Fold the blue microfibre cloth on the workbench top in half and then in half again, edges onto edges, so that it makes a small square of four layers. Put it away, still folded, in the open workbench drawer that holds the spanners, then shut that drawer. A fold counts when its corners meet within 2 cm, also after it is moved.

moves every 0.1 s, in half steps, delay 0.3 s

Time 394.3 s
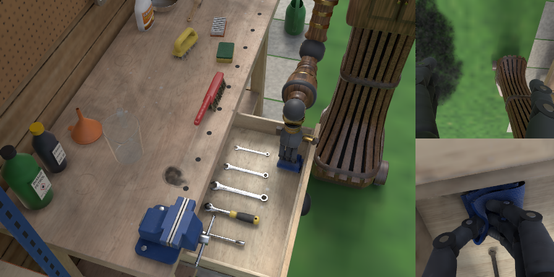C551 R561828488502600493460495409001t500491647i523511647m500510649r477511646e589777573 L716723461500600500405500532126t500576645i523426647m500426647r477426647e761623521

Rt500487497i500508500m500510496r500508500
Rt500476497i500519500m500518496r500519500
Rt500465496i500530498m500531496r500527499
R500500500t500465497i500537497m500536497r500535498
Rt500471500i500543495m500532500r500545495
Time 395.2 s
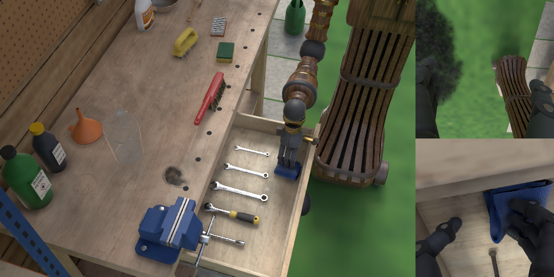C551 R562828488502600494460495409075t500454643i523549645m500546644r477546645e589777573 L716723461500600500405500532126t500576645i523426647m500426647r477426647e761623521

Ri500495502r500481509
Ri500497501r500479509
Rr500485505
hold
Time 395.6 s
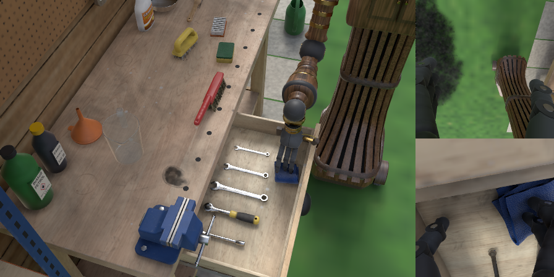C551 R561829488502600494460495409107t500438645i523565646m500562647r477584637e589777573 L716723461500600500405500532126t500576645i523426647m500426647r477426647e761623521

R501500504r500495501
Rr500496501
R502500506
R502500506r500497501
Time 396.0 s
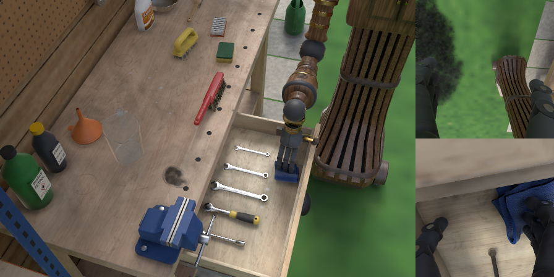C551 R561828488502600494460495409109t500436645i523563647m500562647r477564646e589777573 L716723461500600500405500532126t500576645i523426647m500426647r477426647e761623521

R503500508
R503500508r500498501
R504500505
R504500505
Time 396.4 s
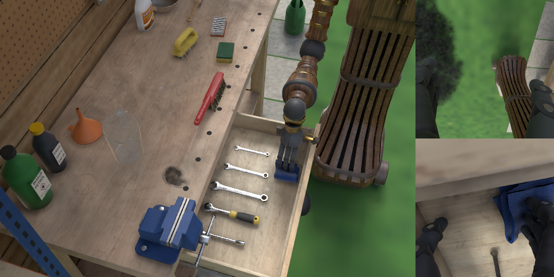C551 R562828489502600493460495409109t500436645i523563647m500562647r477562646e589777574 L716723461500600500405500532126t500576645i523426647m500426647r477426647e761623521

R502500506
R503500508
R503500508r500499500
R502498506
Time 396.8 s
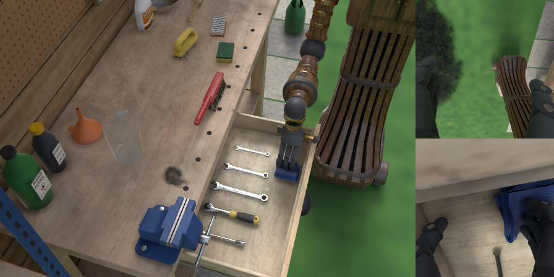C551 R562828491502600493460495409109t500436645i523563647m500562647r477561647e590777575 L716723461500600500405500532126t500576645i523426647m500426647r477426647e761623521

R502496506
R502490506499502498500
R502486503496502498500r500500501
R500480500495500496500r500501500
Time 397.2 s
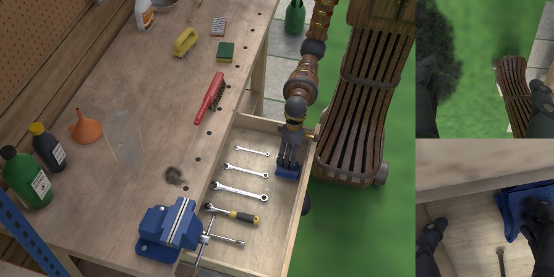C551 R563828492502600493460495409109t500436645i523563647m500562647r477561647e590778576 L716723461500600500405500532126t500576645i523426647m500426647r477426647e761623521

R500478497493500493500
R499484496493502493500
R498494494
R498498494498502497500
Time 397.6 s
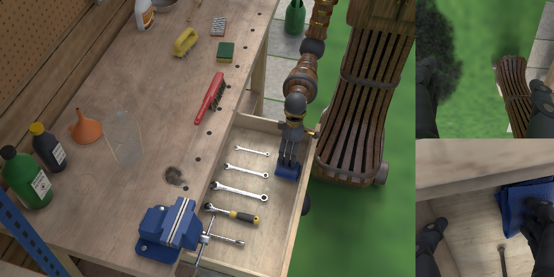C551 R563826493504600491459493409109t500436645i523562647m500562647r477562647e589778578 L716723461500600500405500532126t500576645i523426647m500426647r477426647e761623521

R501498494496504495500
R499498496496504495500
R499498496496502498500
R499498496496502498500
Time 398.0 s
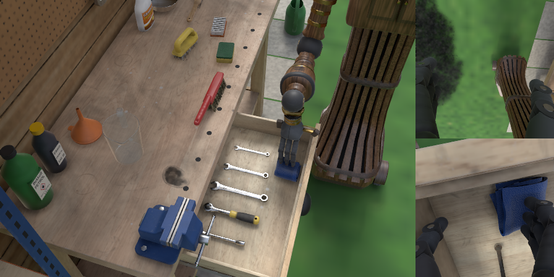C551 R563823491507599487458492410109t500436645i523562647m500562647r477562647e587778579 L716723461500600500405500532126t500576645i523426647m500426647r477426647e761623521

R501498494496504495500
R498498494496504495500
R498496494496502498500
R499496496496502498500
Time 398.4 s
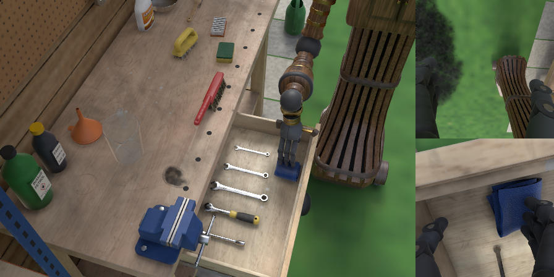C551 R563823490509598484456490411109t500436645i523562647m500562647r477562647e586778579 L716723461500600500405500532126t500576645i523426647m500426647r477426647e761623521

R499498496496504495500
R499498496496504495500
R501498494496502495500
R501498494498502497500
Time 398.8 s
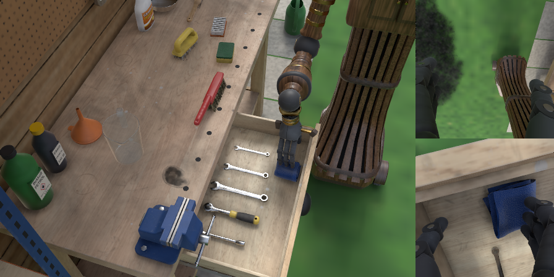C551 R563823489511598481453489412109t500436645i523562647m500562647r477562647e584777580 L716723461500600500405500532126t500576645i523426647m500426647r477426647e761623521

R499498496496504498500
R499496496496504498500
R499498496496502495500
R498498494496502495500
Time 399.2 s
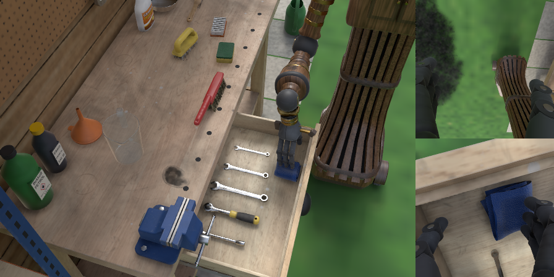C551 R563822488514597479451489414109t500436645i523562647m500562647r477562647e583777580 L716723461500600500405500532126t500576645i523426647m500426647r477426647e761623521

R498498494496504498500
R501496494496504498500
R502498496496502495500
R501498494496502495500
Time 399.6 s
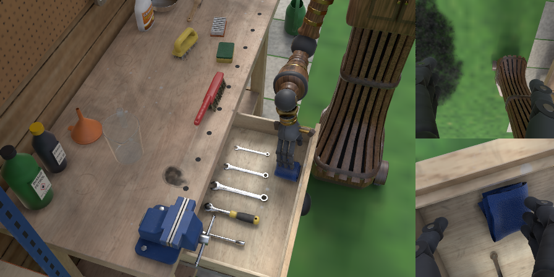C551 R563822486516596476449487415109t500436645i523562647m500562647r477562647e582777581 L716723461500600500405500532126t500576645i523426647m500426647r477426647e761623521

R498498494498504497500
R499498496498504497500
R499498496496502498500
hold
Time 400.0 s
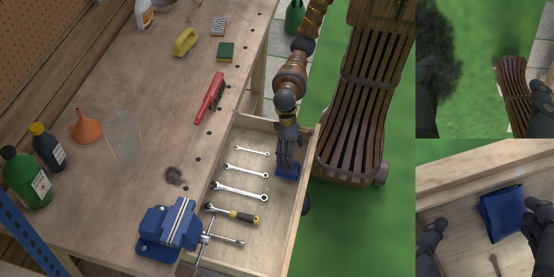C551 R563822485518595473446487417109t500436645i523562647m500562647r477562647e581777581 L716723461500600500405500532126t500576645i523426647m500426647r477426647e761623521

R500498500499500498500
hold
hold
R496500491
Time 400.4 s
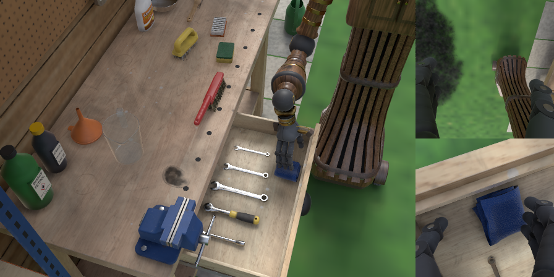C551 R563821484519594471445486418109t500436645i523562647m500562647r477562647e580777581 L716723461500600500405500532126t500576645i523426647m500426647r477426647e761623521

R492500481498500501500
R489500471
R487502468
R485502466497502500500
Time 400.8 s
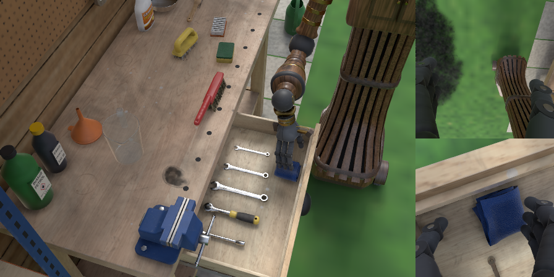C551 R563821483520594471445486418109t500436645i523562647m500562647r477562647e580776581 L716723461500600500405500532126t500576645i523426647m500426647r477426647e761623521

R486504471
R490508480496502501500
R493512487
R496516495494500499500
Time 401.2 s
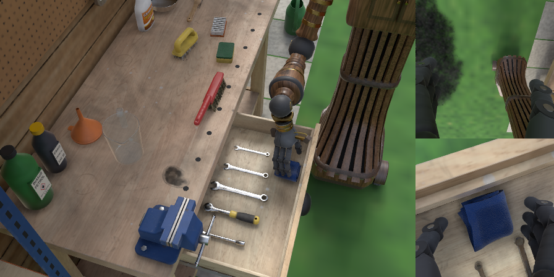C551 R560822476519593469444485418109t500436645i523562647m500562647r477562647e578775574 L716723461500600500405500532126t500576645i523426647m500426647r477426647e761623521

R498518497494502499500
R499518498
R499516498
R499514498
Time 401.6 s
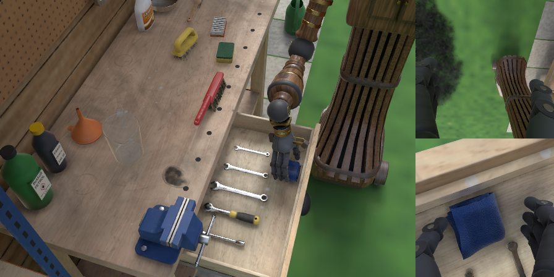C551 R558824473519593467444483419109t500436645i523562647m500562647r477562647e578774572 L716723461500600500405500532126t500576645i523426647m500426647r477426647e761623521

R500512500
R500506500
hold
R500502500
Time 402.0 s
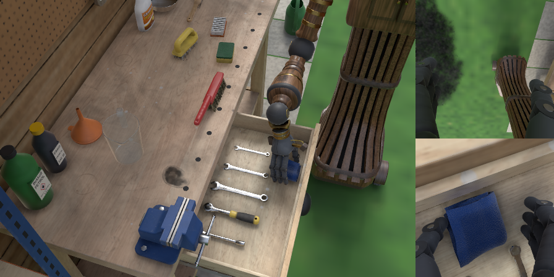C551 R558828472519592465443482420109t500436645i523562647m500562647r477562647e578774572 L716723461500600500405500532126t500576645i523426647m500426647r477426647e761623521

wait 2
R502502499
hold
R504502499
R506502498t500501500
R508502497
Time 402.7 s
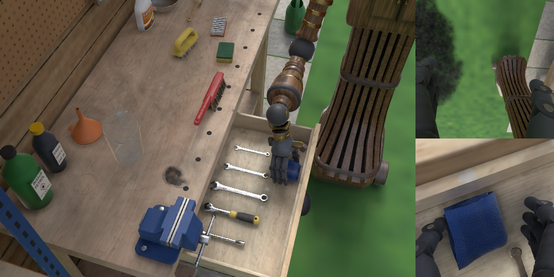C551 R558829472519592466443482420109t500436645i523562647m500562647r477562647e578774572 L716723461500600500405500532126t500576645i523426647m500426647r477426647e761623521

R508502497
R508502497
R506502495
R506502495
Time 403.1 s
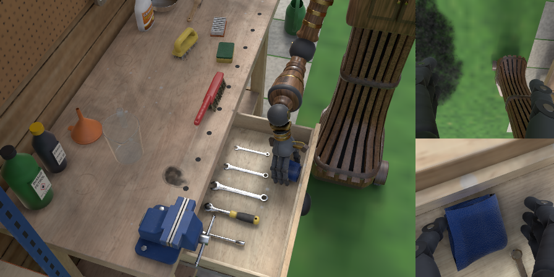C551 R559829472519592466443482420108t500437645i523562647m500562647r477562647e579774572 L716723461500600500405500532126t500576645i523426647m500426647r477426647e761623521

R505502496
hold
R503502500t500499501
hold
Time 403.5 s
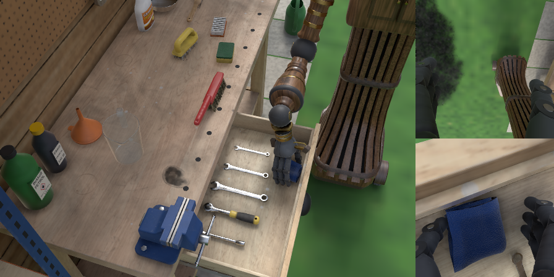C551 R560829471519592466443482420108t500437645i523562647m500562647r477562647e580774571 L716723461500600500405500532126t500576645i523426647m500426647r477426647e761623521

hold
Rt500499500
R502502499
R503502498
R505502496
R505502496
R505502496
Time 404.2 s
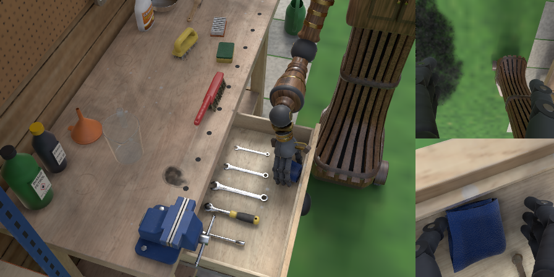C551 R560829471519592466443482420109t500436645i523562647m500562647r477562647e580774571 L716723461500600500405500532126t500576645i523426647m500426647r477426647e761623521

R505502496
R505502496
R505502496
R505502496
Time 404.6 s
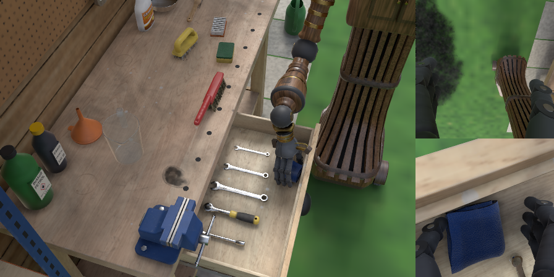C551 R561829470519592466443482420109t500435645i523562647m500562647r477562647e581774570 L716723461500600500405500532126t500576645i523426647m500426647r477426647e761623521

hold
Rt500501500
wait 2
R502492499t500501500
R500484503t500502500
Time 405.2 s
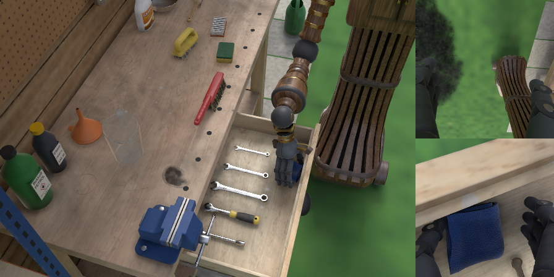C551 R561829470519592466443482420110t500435645i523562647m500562647r477562647e581774569 L716723461500600500405500532126t500576645i523426647m500426647r477426647e761623521

R498476504500500500500
R497472507503498500500t500501500
R498468511507498503500t500499500
R500468517510498503500t500499500
R502474526512498503500
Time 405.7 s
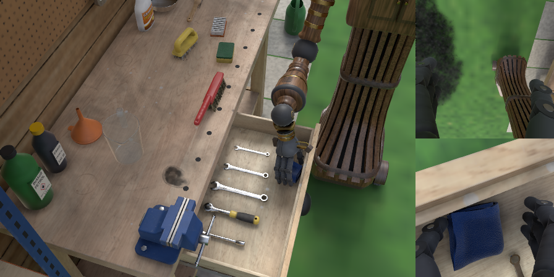C551 R561826470519592466443482420108t500437645i523562647m500562647r477562647e581774570 L716723461500600500405500532126t500576645i523426647m500426647r477426647e761623521

R503482535515496504500
R503488532514496502500
R502492523511498502500
R501496512
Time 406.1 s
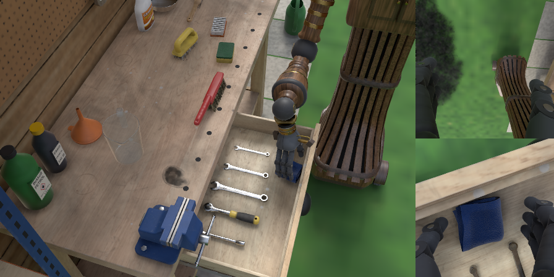C551 R561820474518594472445486418109t500436645i523562647m500562647r477562647e581774570 L716723461500600500405500532126t500576645i523426647m500426647r477426647e761623521

R501498504
hold
hold
R500502500503500500500t500504500i500496500m500496500r500497500
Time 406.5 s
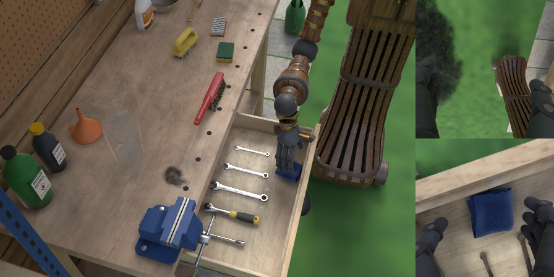C551 R562818479517596480446492416109t500436645i523562647m500562647r477562647e581774571 L716723461500600500405500532126t500576645i523426647m500426647r477426647e761623521

R500502500504500502500t500512500i500488500m500488500r500489500
R501500502504500502500i500488500
R501500502504500502500t500509500i500488500m500488500r500489500
R501502502504500502500t500506500i500488500m500488500r500489500
R501502502502500503500t500504500i500488500m500488500r500489500
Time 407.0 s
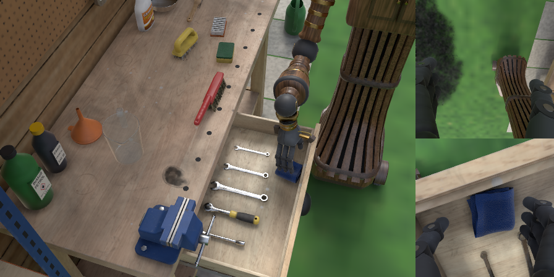C551 R562818480516597481446493416105t500438645i523561647m500561647r477561647e581774570 L716723461500600500405500532126t500576645i523426647m500426647r477426647e761623521

R501500502502500503500t500506500i500488500m500488500r500489500
R501500502504500502500t500508500i500488500m500488500r500488500
R500500500505500504500t500509500i500494500m500490500r500488500
R500502500t500510500i500495500m500495500r500495500
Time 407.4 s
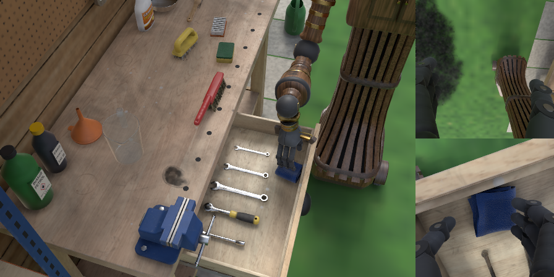C551 R562819480514598484446494416078t500448645i523543647m500544647r477545647e582774569 L716723461500600500405500532126t500576645i523426647m500426647r477426647e761623521

R501502502504500502500t500510500i500496500m500496500r500495500
R501502502504500502500t500511500m500498500
R501500502504500502500t500503499m500496499r500496499
R500500503504500502500t500513497i500491498m500492498r500491498
